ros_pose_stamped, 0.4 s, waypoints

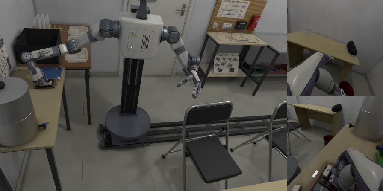R 176 -627 24, -10 48 -87, 97 26 3, 0, tips 19 37 104, 19 55 106, 7 43 74, -10 40 66, -21 39 59. L 494 265 274, 52 -65 -56, -81 -58 -7, 96, tips 15 12 123, 21 -106 124, 4 -106 125, -13 -107 122, -28 -104 102. Base. Camera 1414 -154 955, -77 15 -62, 8 99 13
right_pose: {position: {x: 0.1759, y: -0.6271, z: 0.0238}, orientation: {x: -0.587, y: -0.770, z: -0.163, w: 0.192}}
right_gripper: {position: 0.0000}
right_thumb: {thumb_x: 0.0190, thumb_y: 0.0365, thumb_z: 0.1038}
right_index: {index_x: 0.0193, index_y: 0.0547, index_z: 0.1061}
right_middle: {middle_x: 0.0067, middle_y: 0.0432, middle_z: 0.0738}
right_ring: {ring_x: -0.0096, ring_y: 0.0402, ring_z: 0.0657}
right_little: {little_x: -0.0211, little_y: 0.0390, little_z: 0.0592}
left_pose: {position: {x: 0.4941, y: 0.2649, z: 0.2741}, orientation: {x: 0.778, y: -0.419, z: 0.431, w: 0.184}}
left_gripper: {position: 0.0960}
left_thumb: {thumb_x: 0.0150, thumb_y: 0.0120, thumb_z: 0.1231}
left_index: {index_x: 0.0211, index_y: -0.1056, index_z: 0.1242}
left_middle: {middle_x: 0.0040, middle_y: -0.1062, middle_z: 0.1253}
left_ring: {ring_x: -0.0126, ring_y: -0.1069, ring_z: 0.1215}
left_little: {little_x: -0.0282, little_y: -0.1044, little_z: 0.1022}
base: {forward: 0.0000, left: 0.0000, turn_left: 0.000}

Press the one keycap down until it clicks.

right_pose: {position: {x: 0.1738, y: -0.6269, z: 0.0152}, orientation: {x: -0.587, y: -0.768, z: -0.163, w: 0.195}}
right_thumb: {thumb_x: 0.0186, thumb_y: 0.0389, thumb_z: 0.1035}
right_index: {index_x: 0.0199, index_y: 0.0507, index_z: 0.1048}
right_middle: {middle_x: 0.0067, middle_y: 0.0433, middle_z: 0.0683}
right_ring: {ring_x: -0.0095, ring_y: 0.0402, ring_z: 0.0607}
right_little: {little_x: -0.0200, little_y: 0.0390, little_z: 0.0556}
left_pose: {position: {x: 0.4944, y: 0.2625, z: 0.2747}, orientation: {x: 0.778, y: -0.419, z: 0.430, w: 0.184}}
base: {forward: 0.0000, left: -0.0001, turn_left: -0.001}
